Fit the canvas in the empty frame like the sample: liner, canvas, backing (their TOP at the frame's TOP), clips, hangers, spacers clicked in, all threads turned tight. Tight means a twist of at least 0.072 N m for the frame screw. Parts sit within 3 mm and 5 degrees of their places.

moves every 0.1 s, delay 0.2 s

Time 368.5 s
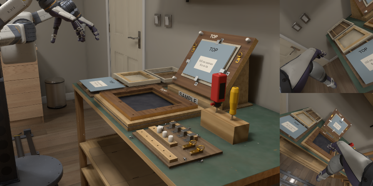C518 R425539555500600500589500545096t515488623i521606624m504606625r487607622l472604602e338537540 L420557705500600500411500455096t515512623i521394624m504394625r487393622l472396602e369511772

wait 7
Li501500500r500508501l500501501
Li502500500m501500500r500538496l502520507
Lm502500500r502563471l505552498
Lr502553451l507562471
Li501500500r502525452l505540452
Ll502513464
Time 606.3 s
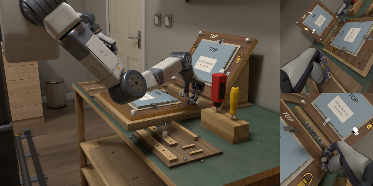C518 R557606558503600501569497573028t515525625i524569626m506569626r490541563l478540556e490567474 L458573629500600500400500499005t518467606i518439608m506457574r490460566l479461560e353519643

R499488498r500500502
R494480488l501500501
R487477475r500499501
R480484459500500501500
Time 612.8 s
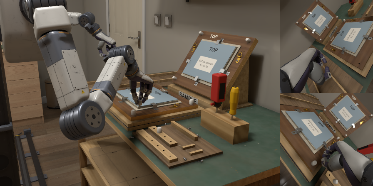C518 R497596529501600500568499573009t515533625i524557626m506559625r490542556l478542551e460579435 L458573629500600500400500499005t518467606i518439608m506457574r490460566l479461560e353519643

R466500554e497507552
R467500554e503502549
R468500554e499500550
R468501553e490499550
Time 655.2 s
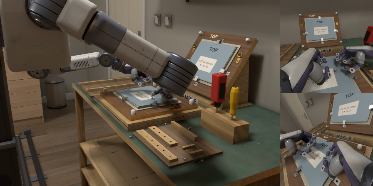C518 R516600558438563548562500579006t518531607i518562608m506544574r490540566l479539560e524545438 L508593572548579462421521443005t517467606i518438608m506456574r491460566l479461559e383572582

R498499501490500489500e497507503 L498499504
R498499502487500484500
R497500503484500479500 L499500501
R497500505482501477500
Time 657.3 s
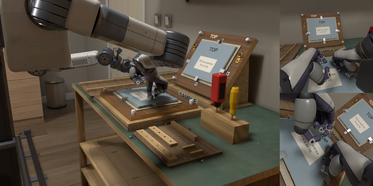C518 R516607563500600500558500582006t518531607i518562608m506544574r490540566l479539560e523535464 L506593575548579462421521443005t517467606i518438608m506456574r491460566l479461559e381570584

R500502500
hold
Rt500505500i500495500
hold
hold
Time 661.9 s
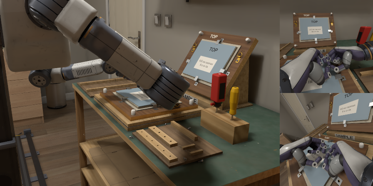C518 R515599558434555551561500579000t518538606i519552607m507545564r490543557l479541552e517555435 L515597559552576460421523443005t517467606i518438608m506456574r491460566l479461559e389580571

Lt500495500i500505500
L500500500
Li500505500
Lt500503500i500505500
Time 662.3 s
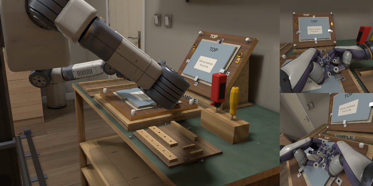C518 R515599558434555551561500579000t518538606i519552607m507545564r490543557l479541552e517555435 L515597559552576460422523443002t517465606i518440608m506456574r491460566l479461559e389580570

Li500505500
Li500505500
Lt500499499i500501499m500500499r500500499
Lm500500498r500500498l500500499
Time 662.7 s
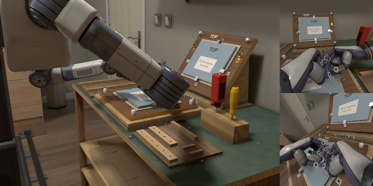C518 R515599558434555551561500579000t517538606i519553607m507545564r490543557l479541552e517555435 L515597559552576460422523443001t517467606i519446608m506456574r491460566l479461559e389580570

Lt500497499i500500499l500500498
hold
Lt500499500m500500499r499500499
hold
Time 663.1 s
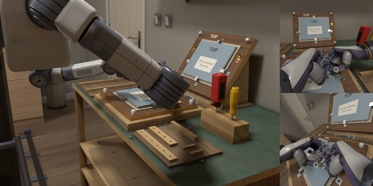C518 R515599558434555551561500579000t517538606i519553607m507545564r490543557l479541552e517555435 L515597559552576460422523443000t517465606i519446608m506456572r491460564l479461558e389580570

hold
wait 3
Rt500501499i500498499
Rt501500500i500499500
Rt500498500i500502500
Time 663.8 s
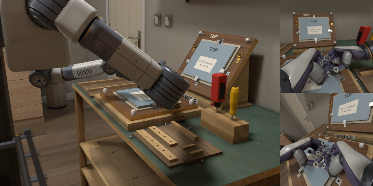C518 R515599558434555551561500579000t517538606i519553607m507545564r490543557l479541552e517555435 L515597559552576460422523443000t517465606i519446608m506456572r490460564l479461557e389580570

Rt500495501i500505500
Rt500494500i499508500m500500502r500500502l500500502
Rt500497500m500499505r500498503l500499502
Rt500499500i499504501m500500506r500499503l500498505
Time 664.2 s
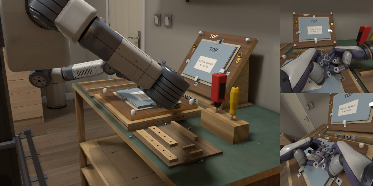C518 R515599558434555551561500579000t518536606i519554607m507545564r490543557l479541552e517555435 L515597559552576460422523443000t517465606i519446608m506456572r490460564l479461557e389580570

Rm500500506r500497504
R501501499m500500502r500498504l501499504
R503502498m499500502
R506500496m499500502r500500502 Lt500499500
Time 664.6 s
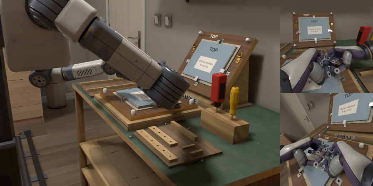C518 R515599558434555551561500579004t518533606i518561608m507544570r490541561l478539557e517555435 L515597559552576460422523443000t517465606i519446608m506456572r490460564l479461557e389580570

R508496494l500500501
R508494494r500501502
R506495495m500500501
R503497497
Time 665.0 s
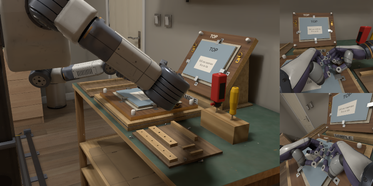C518 R517599557434555551561500579004t518533606i518561608m506544573r490539564l479539559e517556434 L515597559552576460422523443000t517465606i519446608m506456572r490460564l479461557e389580570

hold
R500499500m500500501
hold
hold
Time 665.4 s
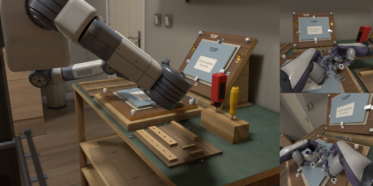C518 R519597555434555551561500579005t518533606i518561608m506544573r490540566l479539559e518555433 L515597559552576460422523443000t517465606i519446608m506456572r490460564l479461557e389580570

hold
R505500494498494495500 L495500501503508502500
R511501488495488489500 L490500502507517504500
R517501482493481483500 L485501505511526506500
R519501479492476480500 L481502505513532508500
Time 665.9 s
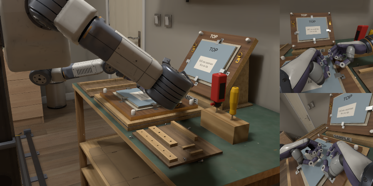C518 R520598553434559546557499582004t518533606i518561608m506544574r490540566l479539559e518554433 L513597559547578459417523449000t517465606i519446608m506456572r490460564l479461557e389579573

R520501476492475478500 L478502506514534509500t500498499
R520501474493475477500e513478505 L476501506515534508500
R520502471495474476500e512479501 L475501505516535505500
R520502471497474475500 L475501504516536503500i500501500
